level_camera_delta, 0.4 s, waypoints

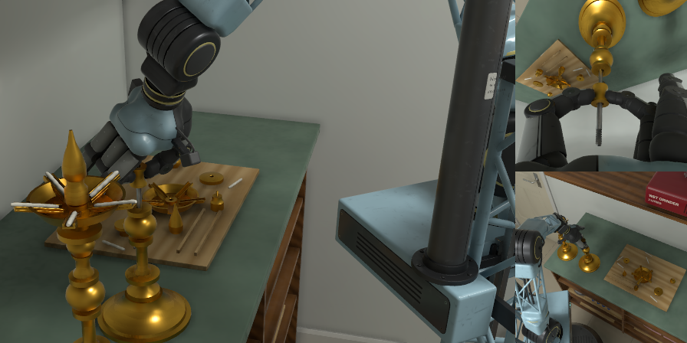R -177 488 1003, -29 89 35, -77 0 -64, 13, tips 0 -21 157, 30 105 172, 0 15 159, -30 102 174. Base. Camera 756, 1 43 90, 100 -3 0

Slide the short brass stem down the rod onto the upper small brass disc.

R499534500509499508487t500513493i500500500m500480489r500505496 B500500500
